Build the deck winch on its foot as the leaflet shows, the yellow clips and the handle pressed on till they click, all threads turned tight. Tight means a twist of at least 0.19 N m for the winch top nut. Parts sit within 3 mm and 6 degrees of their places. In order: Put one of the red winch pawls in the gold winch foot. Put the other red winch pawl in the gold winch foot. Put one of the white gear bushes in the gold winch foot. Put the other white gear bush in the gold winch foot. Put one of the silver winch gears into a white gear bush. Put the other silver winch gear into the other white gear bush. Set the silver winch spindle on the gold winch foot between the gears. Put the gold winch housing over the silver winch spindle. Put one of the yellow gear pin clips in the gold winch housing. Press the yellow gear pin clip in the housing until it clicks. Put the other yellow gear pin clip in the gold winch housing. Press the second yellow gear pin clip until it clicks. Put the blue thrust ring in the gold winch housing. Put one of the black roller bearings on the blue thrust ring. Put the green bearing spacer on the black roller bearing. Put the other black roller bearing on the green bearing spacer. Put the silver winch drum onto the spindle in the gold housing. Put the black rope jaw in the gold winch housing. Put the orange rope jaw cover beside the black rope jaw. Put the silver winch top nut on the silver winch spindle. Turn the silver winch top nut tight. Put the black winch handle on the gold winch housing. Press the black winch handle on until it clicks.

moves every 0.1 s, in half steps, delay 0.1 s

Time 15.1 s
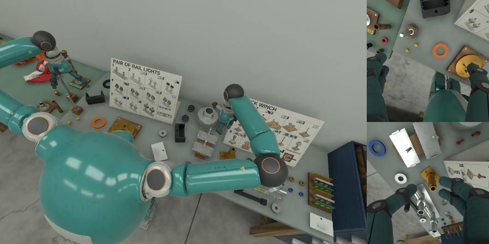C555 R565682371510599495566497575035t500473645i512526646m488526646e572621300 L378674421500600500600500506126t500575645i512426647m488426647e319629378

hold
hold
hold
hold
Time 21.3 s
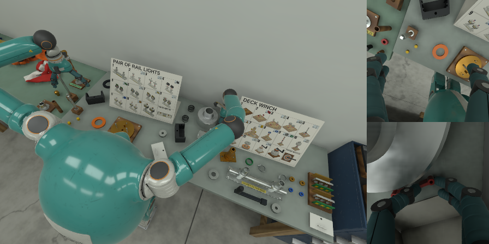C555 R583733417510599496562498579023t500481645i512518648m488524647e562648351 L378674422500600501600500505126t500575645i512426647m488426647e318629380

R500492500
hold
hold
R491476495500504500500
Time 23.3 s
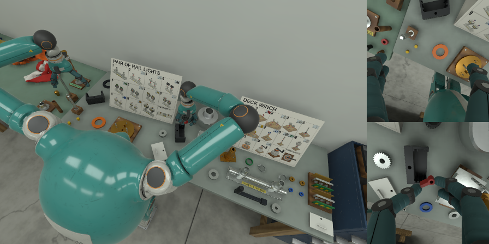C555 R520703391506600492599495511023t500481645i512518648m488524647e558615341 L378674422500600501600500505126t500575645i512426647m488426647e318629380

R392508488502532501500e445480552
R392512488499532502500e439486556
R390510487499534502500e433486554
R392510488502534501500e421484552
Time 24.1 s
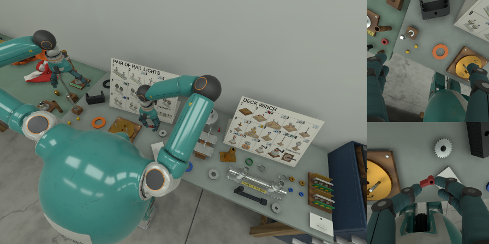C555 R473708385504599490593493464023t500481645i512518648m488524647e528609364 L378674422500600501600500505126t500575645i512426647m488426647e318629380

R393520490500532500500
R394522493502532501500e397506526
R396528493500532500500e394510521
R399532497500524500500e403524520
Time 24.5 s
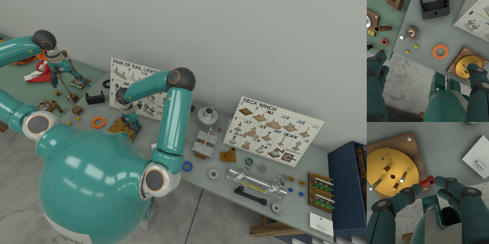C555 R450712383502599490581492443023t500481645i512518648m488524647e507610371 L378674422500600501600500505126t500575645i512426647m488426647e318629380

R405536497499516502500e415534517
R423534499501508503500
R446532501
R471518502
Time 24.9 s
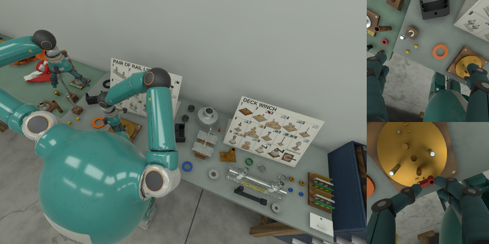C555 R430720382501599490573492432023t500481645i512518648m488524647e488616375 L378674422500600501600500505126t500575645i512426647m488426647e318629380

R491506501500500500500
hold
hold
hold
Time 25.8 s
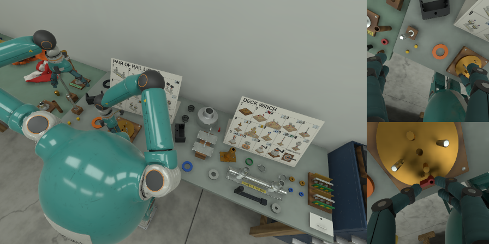C555 R427724382502599489573491432023t500481645i512518648m488524647e484619376 L378674422500600501600500505126t500575645i512426647m488426647e318629380

R500506500
R500508500
R500508500
hold
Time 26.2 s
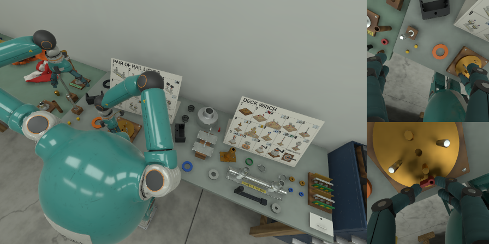C555 R427725382503599489573490432023t500481645i512518648m488524647e483620376 L378674422500600501600500505126t500575645i512426647m488426647e318629379

R500502500
hold
R500500500
R500494500
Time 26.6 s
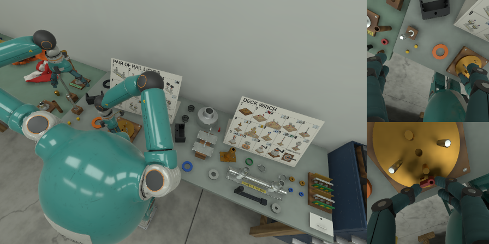C555 R427725382503599489573490432022t500481645i512518648m488524647e483620376 L378674422500600501600500505126t500575645i512426647m488426647e318629380

R500488500
hold
hold
hold
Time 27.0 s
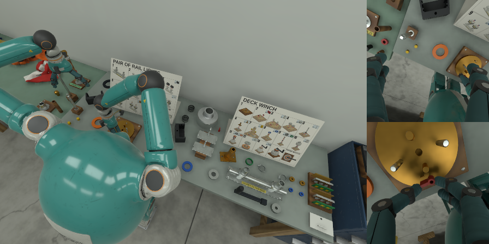C555 R427724382503599489573490432022t500482645i512518648m488524647e483619376 L378674422500600501600500505126t500575645i512426647m488426647e318629380

R500502500505504504500
R501504498508506507500
R501506498504504506500
R501508498
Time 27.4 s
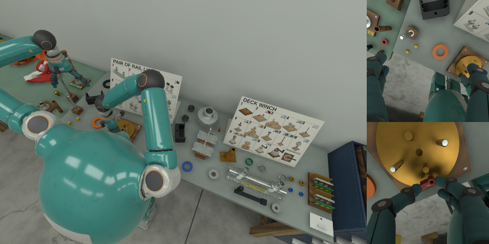C555 R427724382500600493571495430022t500482645i512518648m488524647e484618375 L378674422500600501600500505126t500575645i512426647m488426647e318629380

R500508500
R500506500
hold
hold
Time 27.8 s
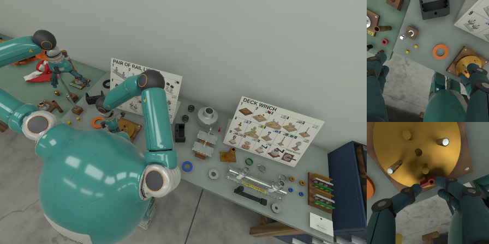C555 R427726382499600492571495430022t500482645i512518648m488524647e484618375 L378674422500600501600500505126t500575645i512426647m488426647e318629380

hold
R500506500504502500500
R499510497509504499500
R499510497
hold
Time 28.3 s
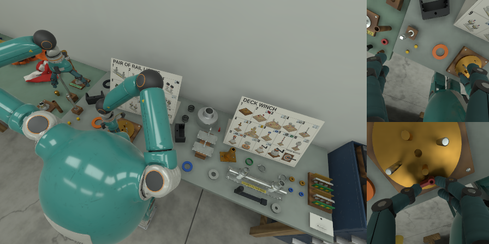C555 R427727382499600495570497429022t500482645i512518648m488524647e482617375 L378674422500600501600500505126t500575645i512426647m488426647e318629380

hold
hold
Rt500499500i500498499
Rt500501500i500499500
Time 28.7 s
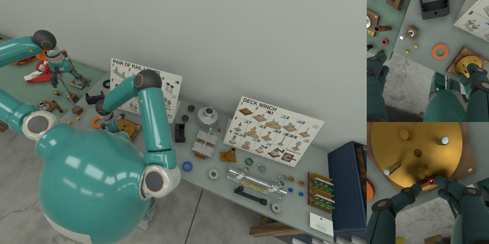C555 R427727382499600496570498428022t500482645i512518648m488524647e481617374 L378674422500600501600500505126t500575645i512426647m488426647e318629380

Rt500499500i500502500m500502500
Rt500498500i500503500m500503500
Rt500496500i500504500m500505500
Rt500493500i500509499m500506500
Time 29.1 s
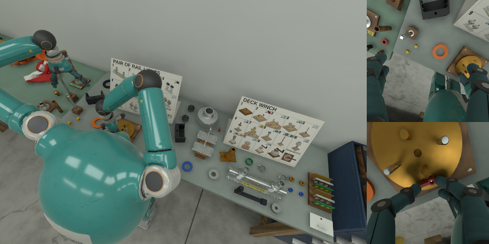C555 R427727382499600496570498428025t500480645i512520649m488525647e481617374 L378674422500600501600500505126t500575645i512426647m488426647e318629380

Ri500507499m500502500
Rt500496500i500504499m500498500
Ri500501499
hold
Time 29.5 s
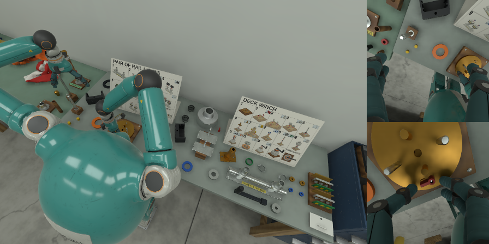C555 R427727382499600496570498428037t500474646i512527648m488529647e481617374 L378674422500600501600500505126t500575645i512426647m488426647e318629380

R508488501500496500500
R524466505500490500500
R546448508500482500500
R571440511499474502500
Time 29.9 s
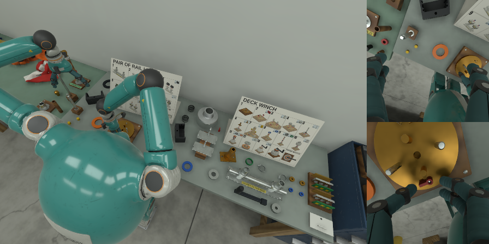C555 R429724382500600496572498431036t500473646i512527647m488527647e484615374 L378674422500600501600500505126t500575645i512426647m488426647e318629380

R587438513499468502500i500499500
R594442516498464499500
R598450517499464497500
R603458517498464499500
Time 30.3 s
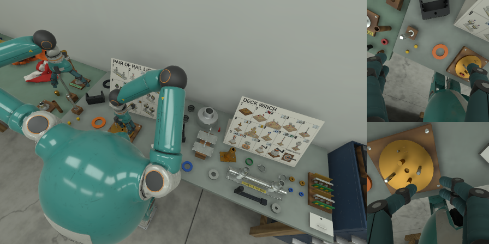C555 R446711385499600496586498449036t500473646i512526647m488527647e505609371 L378674422500600501600500505126t500575645i512426647m488426647e318629379

R607468516498464499500e602498465
R609476517498464499500e593502462
R611482518499464497500e587508460
R611488518501464498500e584514457
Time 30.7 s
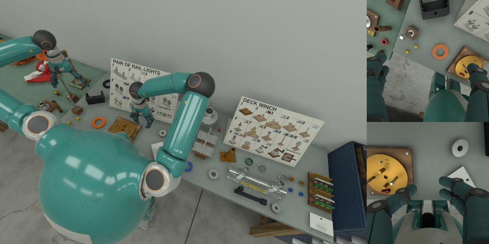C555 R469704389500600494596498473036t500473646i512526647m488527647e528608364 L378674422500600501600500505126t500575645i512426647m488426647e318629380

R611494516501464498500e581518453
R611498516498464499500e575522453
R613500518498464499500e564520453
R611502518499464497500e557522455
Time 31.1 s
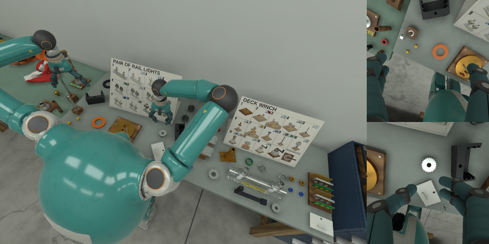C555 R493702392502600494600498499036t500473646i512526647m488527647e546612354 L378674422500600501600500505126t500575645i512426647m488426647e318629380

R611504516499464497500e553524456
R611506516499464497500e546522457
R613504516501464498500
R611506516499462497500
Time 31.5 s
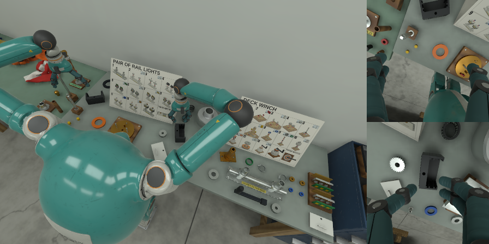C555 R517702396503600494597498525036t500473646i512526647m488527647e557617344 L378674422500600501600500505126t500575645i512426647m488426647e318629380

R611510516499462497500
R611512516499464497500
R610516515499464497500
R608522514499464497500e516522485
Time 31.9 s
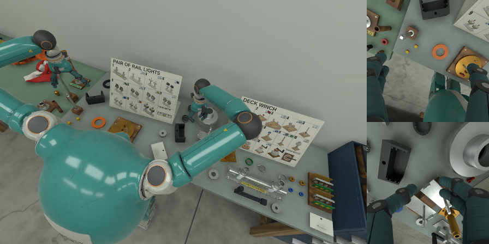C555 R541704399505600494586498550036t500473646i512526647m488527647e564623336 L378674422500600501600500505126t500575645i512426647m488426647e318629380

R607532512501464498500e514524490
R603542510501462498500e513528494
R595554508499466497500
R585564506499474497500
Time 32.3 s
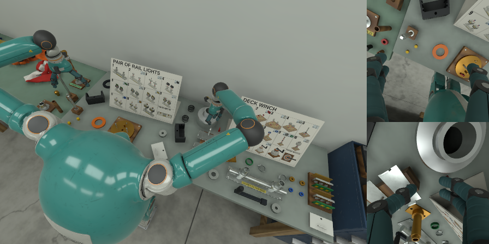C555 R564711402507600496570498571036t500473646i512526647m488527647e568629334 L378674422500600501600500505126t500575645i512426647m488426647e318629380

R567570503501484498500
R544560501
R525540501
R510518502
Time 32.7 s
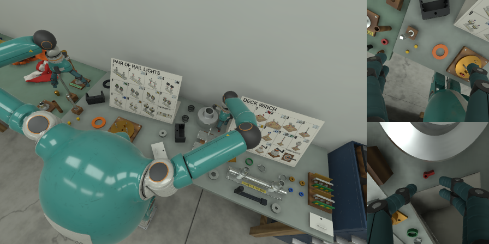C555 R578725403508600496560498580036t500473646i512526647m488527647e569637336 L378674422500600501600500505126t500575645i512426647m488426647e318629380

hold
hold
hold
R498512499500496500500t500503499i500498499m500497499
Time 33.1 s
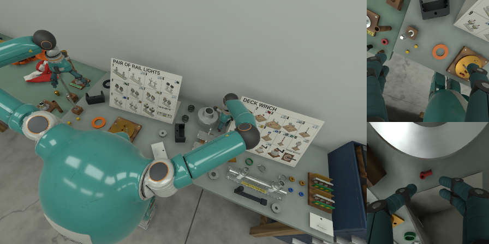C555 R580727403508600497560497580036t500473646i512526647m488527647e569639337 L378674422500600501600500505126t500575645i512426647m488426647e318629380

R496524499500494500500t500506499i500495499m500494499
R496530499500492500500t500502499i500498499m500498499
R496530499500494500500t500504499i500496499m500496499
R498524499t500498501i500501501m500501501
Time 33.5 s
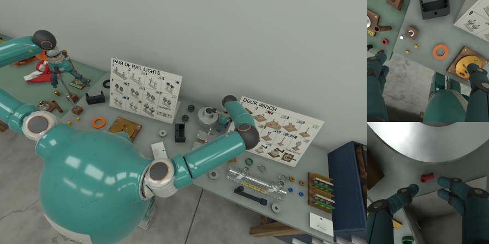C555 R579731403509600497557497582029t500477645i512523646m488523646e570640337 L378674422500600501600500505126t500575645i512426647m488426647e318629380

R501518498m500501501
R501510498i500502501
R500504500m500501500
hold
